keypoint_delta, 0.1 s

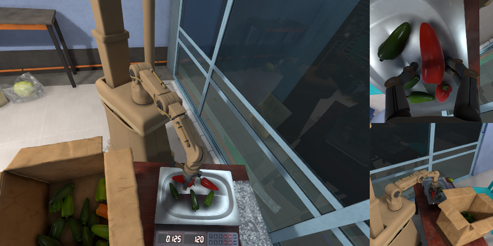R 109 708 302, 0 100 0, 30 0 95, 48, tips 0 -32 122, 10 31 123, -10 30 123. Camera 825, 10 73 67, 99 -14 0

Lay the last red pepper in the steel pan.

R500500500496500487504500513t500494500i500506500m500508500
